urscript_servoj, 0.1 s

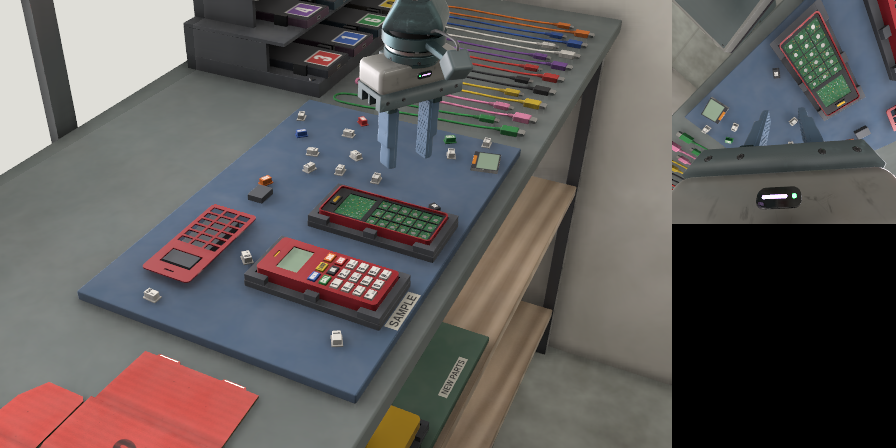R joints 13 31 16 107 -11 43 46, 551 -8 70, 1 0 -100, 61 80 1, 40. Torso joints 482. Camera 302 816 556, 31 -76 -57, -92 -38 0
servoj([0.2307, 0.5368, 0.2730, 1.8667, -0.2003, 0.7571, 0.8016])
rq_move(163)
set_torso([0.482])

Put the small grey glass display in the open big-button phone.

servoj([0.2856, 0.4665, 0.1871, 1.9830, -0.1334, 0.7000, 0.9789])
